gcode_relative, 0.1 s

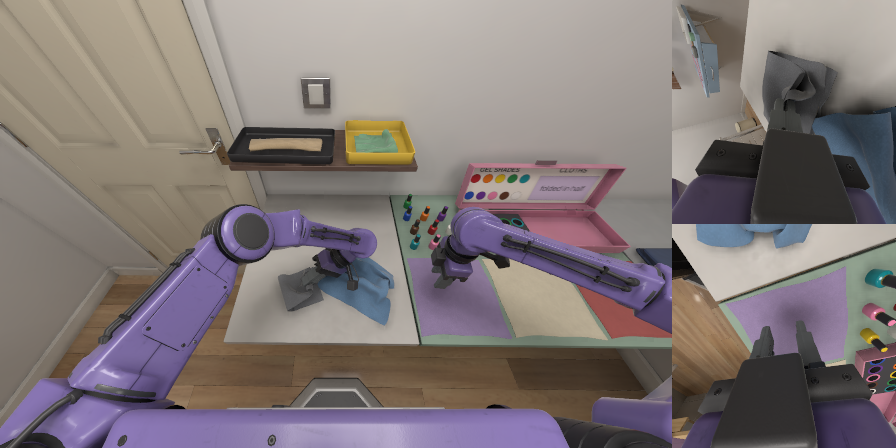R 407 -281 122, 0 0 -100, 99 -13 0, 34. L 435 86 43, -23 73 -64, 19 -61 -77, 4. Base. Head 0 50. Camera 127 0 679, 64 0 -77, 0 -100 0

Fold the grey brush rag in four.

T2 G91 G1 X-0.4 Y-0.2 Z-3.3 A0.4 B0.4 C0.4 S3.8
